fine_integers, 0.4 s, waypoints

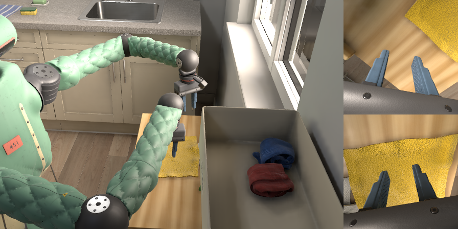R 611 197 87, -3 -1 -100, -91 -42 3, 37. L 616 475 123, 9 -4 -100, -69 -72 -3, 37. Camera 897 -751 933, -23 79 -56, 96 29 3
61066,19694,8699,26199,-16824,-313,3718,61620,47453,12347,29089,-11764,1463,3749

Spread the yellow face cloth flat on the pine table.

65708,20511,8496,25689,-17543,-357,3418,63945,44382,9410,27493,-15214,515,3749
